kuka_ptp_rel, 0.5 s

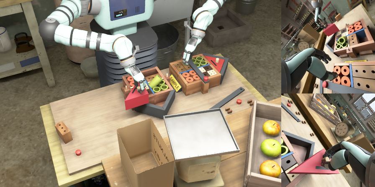R joints 94 60 -85 107 83 -69 83, 545 -124 185, -4 0 -100, 97 24 -4, 9, tips 13 27 104, 21 48 105, 6 49 105. L joints 90 79 -87 122 95 -44 28, 456 161 179, 0 -1 -100, -63 78 0, 39, tips 13 -13 105, 20 -65 105, 5 -65 105. Torso joints 247. Base. Camera 1480 -457 1107, -68 25 -69, 38 93 -4

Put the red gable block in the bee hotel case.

R: PTP_REL {A1 6.42, A2 -12.20, A3 -4.63, A4 -5.79, A5 5.05, A6 -16.75, A7 31.01}
R: GRIP(0.0)
R: SET_index({index_x 0.5, index_y 0.5, index_z 1.0})
L: GRIP(39.1)
